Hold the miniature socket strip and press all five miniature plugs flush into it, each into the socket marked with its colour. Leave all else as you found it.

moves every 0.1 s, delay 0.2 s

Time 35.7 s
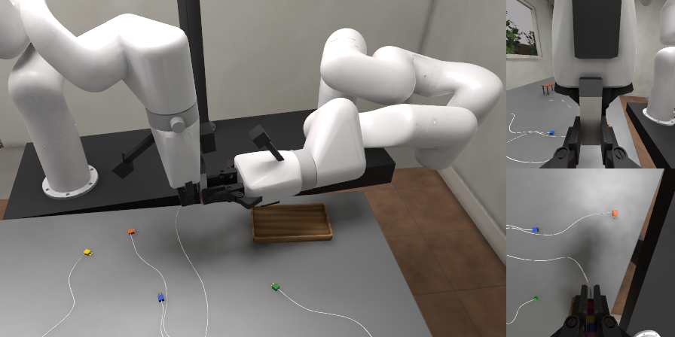C539 R471626391504600502470499595008e381528439 L480624393405500470470500595024e619619456

hold
R500500500500500500513
hold
hold
hold
R498500499
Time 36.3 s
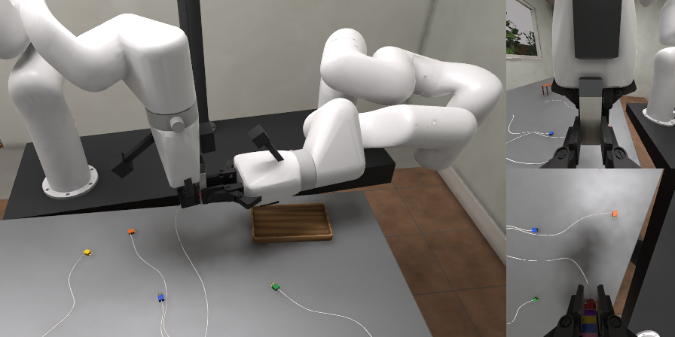C539 R471626391504600502470499595021e381528439 L479624393405500470470500595024e619619456

R488499496500501500500
R476498493500503500500
R463502491500509501500e468507501
R455508492500514501500
R451514493500519501500
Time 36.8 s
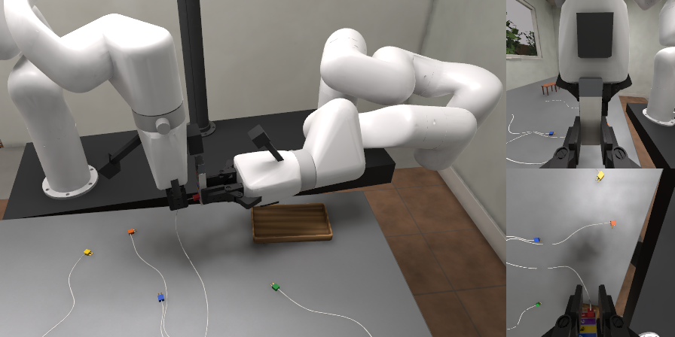C539 R465625389504600502473499596021e377529439 L479624393405500470470500595024e619619456

R453515494500520501500
R455516494500520501500e475508516
R454517493500520501500e477509518
R454518494500520501500e481508520
R457519495499519501500e487507522
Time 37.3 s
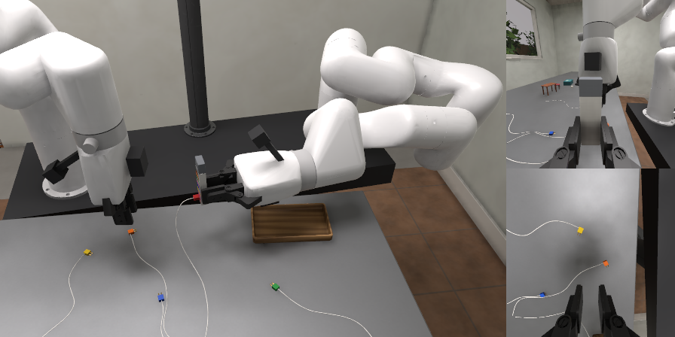C539 R441632386503600501505499600021e361533445 L480624393405500470470500595024e619619456

R459522495499519501500e494504519
R465526496499518501500e501500514
R479525498500513501500
R490523499500508501500
R498514499
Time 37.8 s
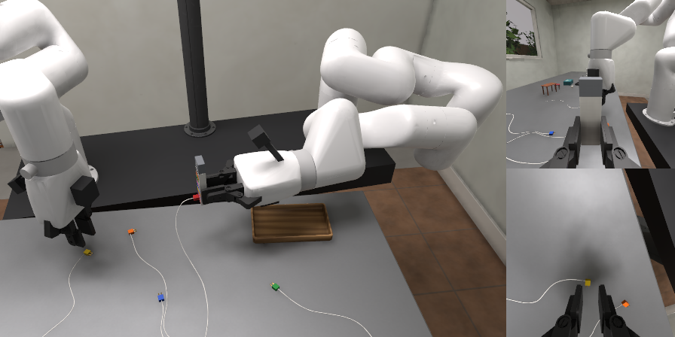C539 R422643384502600500537499593021e355536454 L480624393405500470470500595024e619619456

hold
hold
hold
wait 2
R501502500500501500500
R501504500
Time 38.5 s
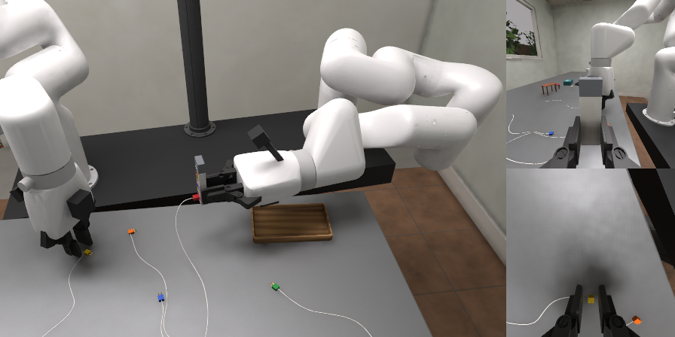C539 R420648384502600499541500591021e360534453 L479624393405500470470500595024e619619456

R501505501
hold
hold
hold
R500500500500500500479
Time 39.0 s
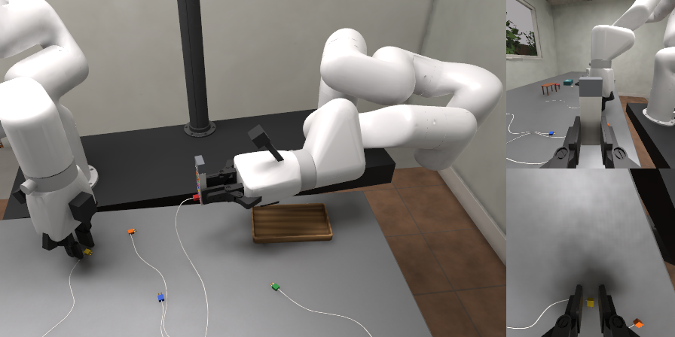C539 R421649384502600499541500591021e361533452 L479624393405500470470500595024e619619456

hold
hold
hold
R500502499
R500506500
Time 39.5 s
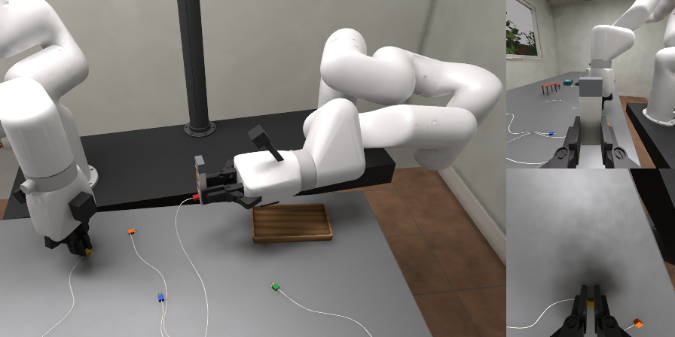C539 R421649384502600499541500591009e361533452 L479624393405500470470500595024e619619456

R500508500
R499509500
hold
R499508500
R500498500500499501500
R501482500500496501500e483508508
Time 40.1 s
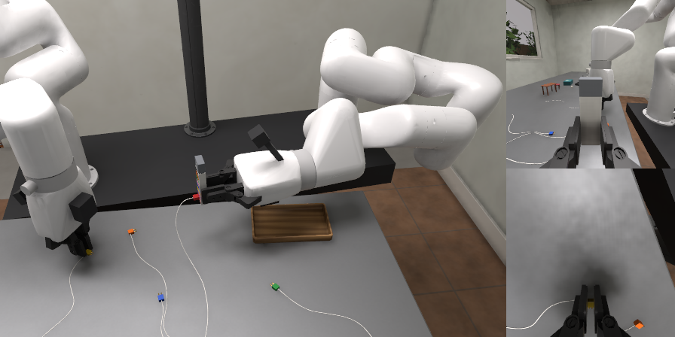C539 R421650384502600499541500591008e362533452 L480624393405500470470500595024e619619456

R509468501499490500500
R522462501499485500500
R535467504500481501500
R541470505500480500500e503498481
R543473506499479500500e507496479 L500500500
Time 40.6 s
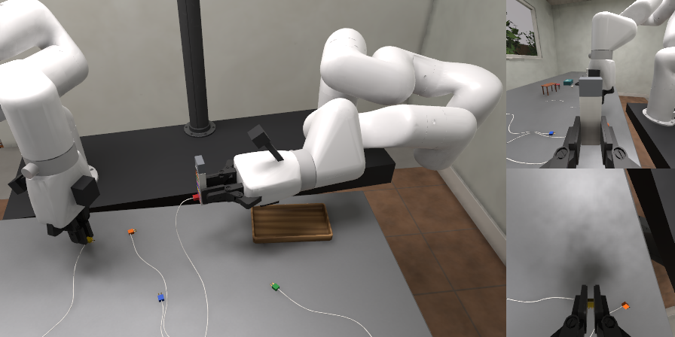C539 R425640384502600498530501595008e355536455 L480624393405500470470500595024e619619456

R544475506499480500500e512494479
R545477506499480500500
R545478505499480500500
R545480506499481500500
R545484507499483500500e529491487
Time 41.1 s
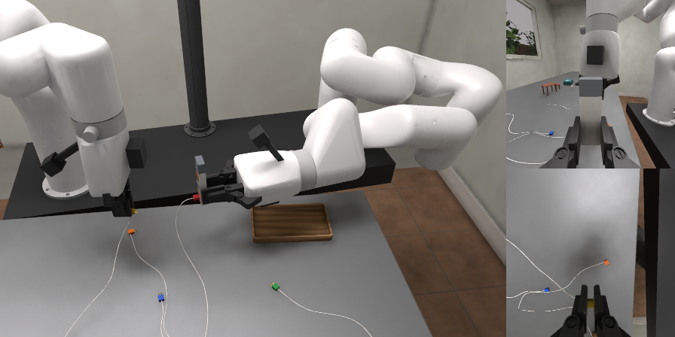C539 R446627387502600497496503600008e360534445 L480624393405500470470500595024e619619456

R540490508500487500500e527493490
R531498507
R519502505500498499500
R508503502
R502500500
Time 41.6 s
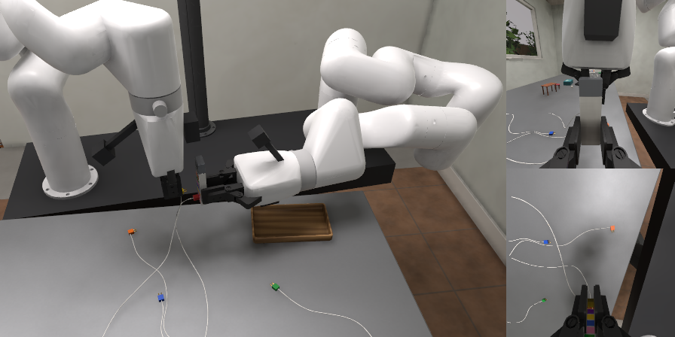C539 R466620390502600497471504596008e374530440 L480624393405500470470500595024e619619456

hold
hold
hold
hold
hold
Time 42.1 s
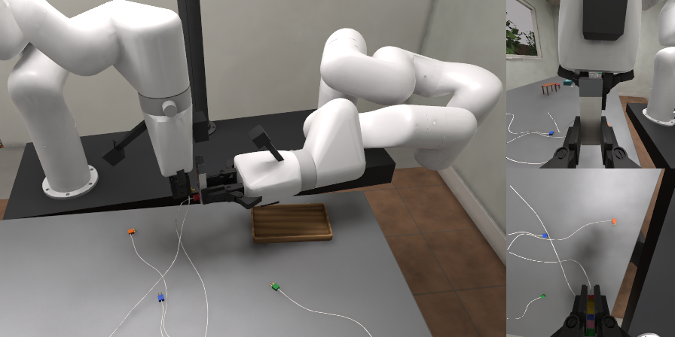C539 R469621391503600497471504596008e376529440 L480624393405500470470500595024e619619456

hold
R501501500501500500500
R501501500502500500500
R502500500
hold
R501500501
R501500501
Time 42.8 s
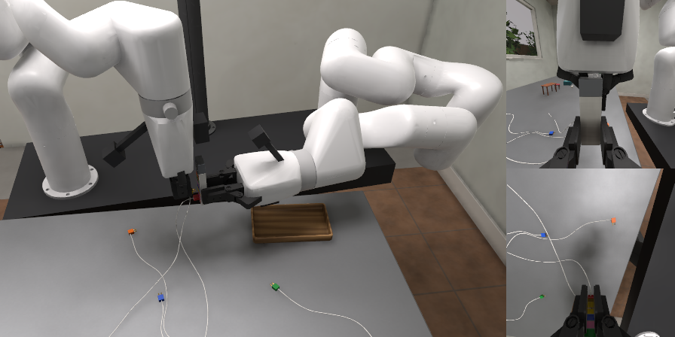C539 R469621391503600498471502596008e377529440 L480624393405500470470500595024e619619456

R502500501
R503500500
R505500501
R505500501500499499500
R505500501501499498500
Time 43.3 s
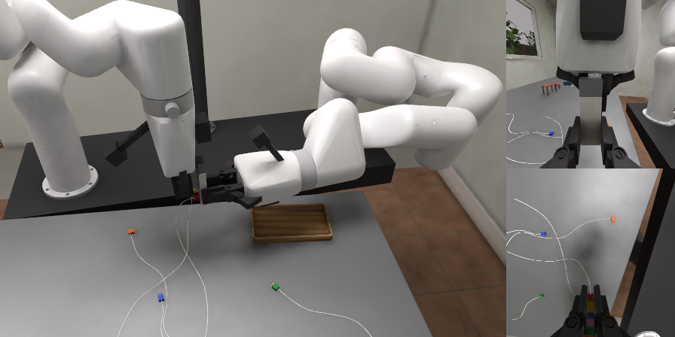C539 R470621391503600499471502596008e377529440 L480624392405500470470500595024e619619456

R506499501501500497500
R506499501501500496500
R505499501501499495500
R504499501500499497500
R504499501499500500500
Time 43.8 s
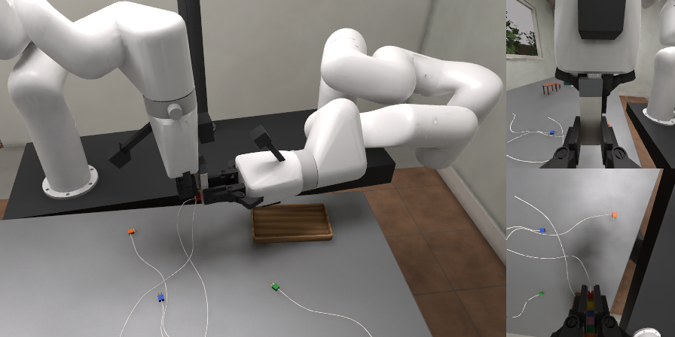C539 R471621391505600500471502596008e378529440 L480624392405500470470500595024e619619457

R505498501498500503500
R504498501499500503500
hold
R502499501
R501499501
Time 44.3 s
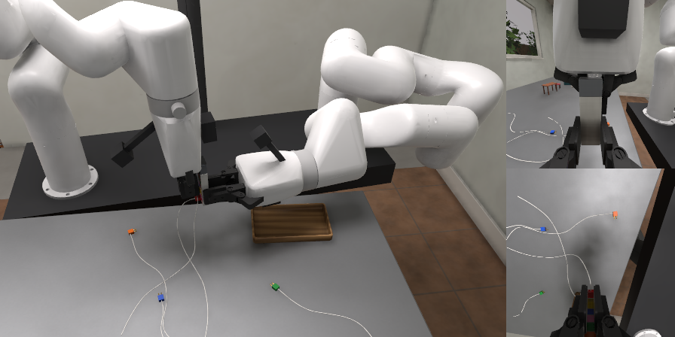C539 R472621391503600499470502595008e380528440 L480624392405500470470500595024e619618457

R499499501500500499500
R498500500
R498500500500501500500
hold
R499500500
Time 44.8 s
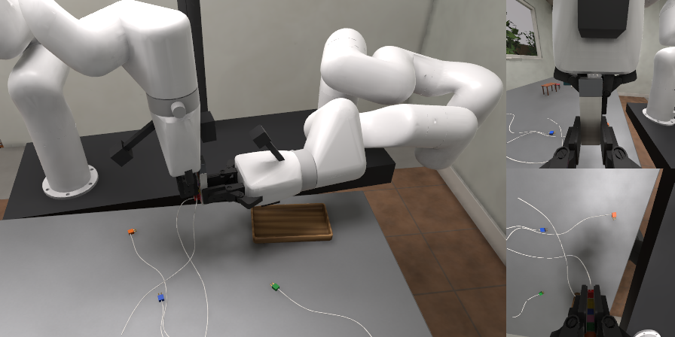C539 R471621391503600499470502595008e379529440 L480624393405500470470500595024e619619456

hold
hold
R500500500500500500513
hold
hold
hold
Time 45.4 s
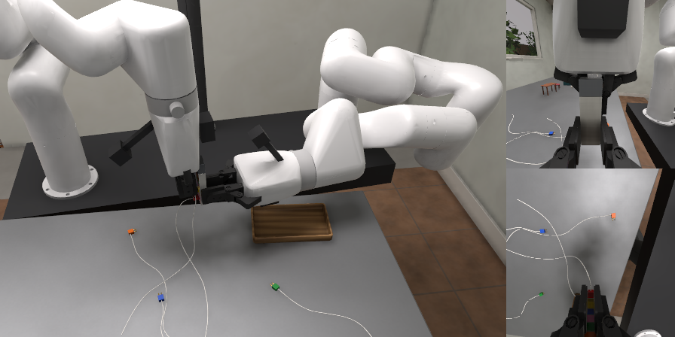C539 R471621391503600499471502596011e379529440 L479624393405500470470500595024e619619456

R493499497
R481496493
R474495488500496500500e476506497
R476498484500488500500
R484502482500482501500
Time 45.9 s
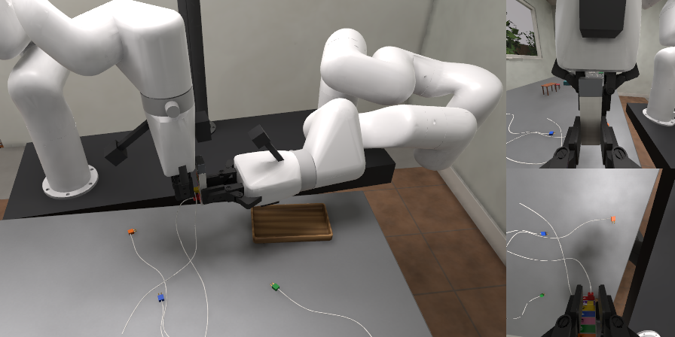C539 R468620390503600499471502596021e376529440 L479623393404500470470500596024e619619456

R490504481500480501500
R497505482500480501500
R499507483500479501500
R501507484500479501500e512498493
R501507483499480500500e512499493
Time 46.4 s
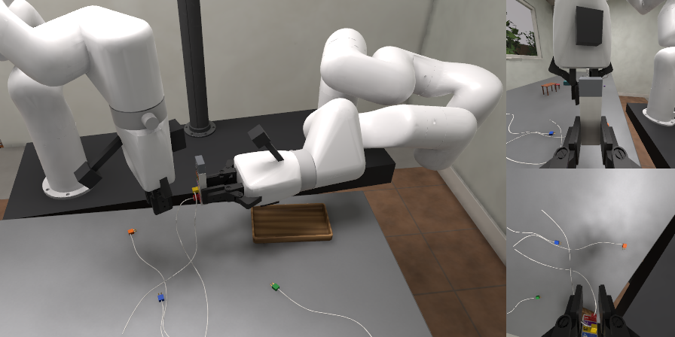C539 R460621382503600500446502584021e373530438 L479624393405500470470500595024e619619456

R501508484499480500500e513499495
R501508484500480500500e516498496
R501509485500479501500e518498497
R501509484500480500500e520498499
R502510485500479500500e523498501
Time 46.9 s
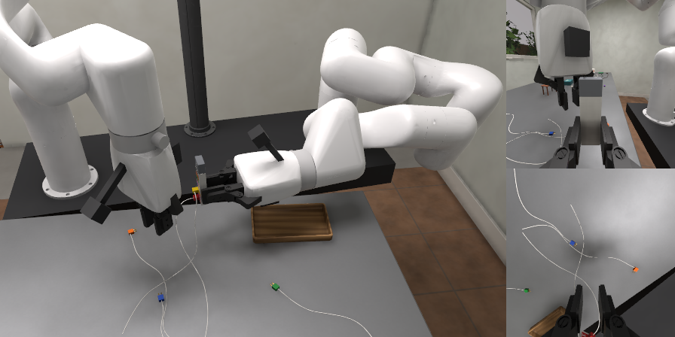C539 R461625374502600500419501559021e380529436 L480624393405500470470500595024e619619456

R501512484500480500500e528498504
R502512485500480500500e538498512
R501512485500479500500e551500522
R502511484499479500500
R502514485500479500500
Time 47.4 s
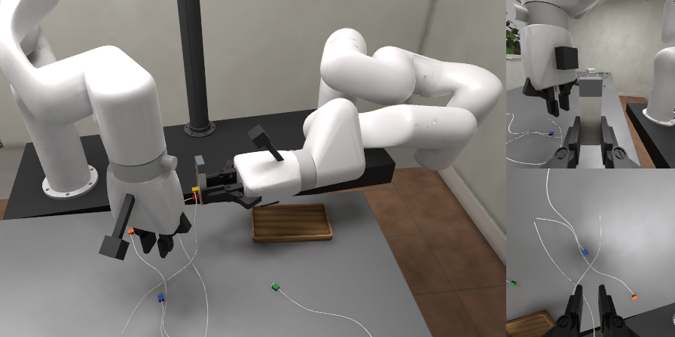C539 R461630366500600502404500527021e394528437 L479624393405500470470500595024e619619456

R501515485500479500500
R501516485500479500500
R500518486500480500500
R501520487500480500500
R500522489500483499500
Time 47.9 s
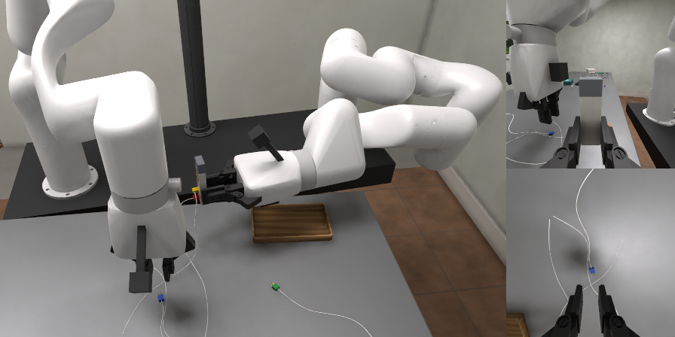C539 R462637359499600502400499491021e416532443 L479624393405500470470500595024e619619456

R501523494500488499500
R500519498500494500500
R500510500
hold
R499500500500500499500
